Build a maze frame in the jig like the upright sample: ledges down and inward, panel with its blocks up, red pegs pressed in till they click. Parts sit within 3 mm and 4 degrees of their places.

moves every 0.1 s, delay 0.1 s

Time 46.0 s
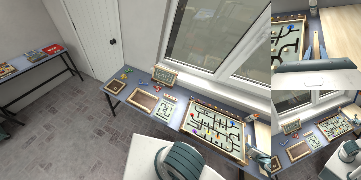C551 R703702285543561566584500445026e618624196

hold
hold
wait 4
R501500499
hold
hold
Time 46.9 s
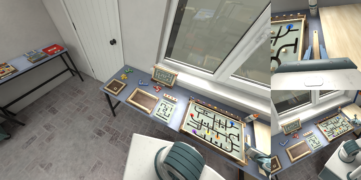C551 R703703285544561566584500445026e618625196

hold
R500500500500500500474
hold
hold
hold
R499495500
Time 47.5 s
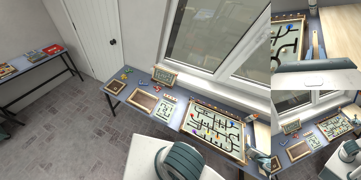C551 R703703285543561566584500445017e618626196

R499486500
R498477501
R494471504
R485472509
R472477515499500499500
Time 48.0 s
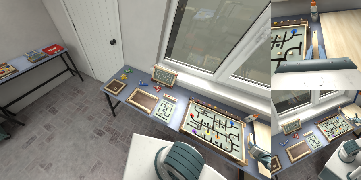C551 R702694286544561566583499445017e619617196

R460484522
R452489526498499499500
R449493527498499499500
R448496527498500499500
R448498527498500499500
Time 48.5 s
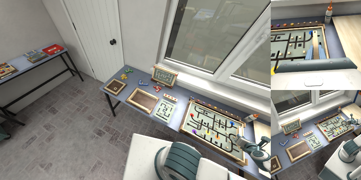C551 R680687298545562565584496446017e622587208

R448499527
R449499528499500499500
R449500528498500498500e506485545
R450499530e506488549
R452499534498499498500e506493550
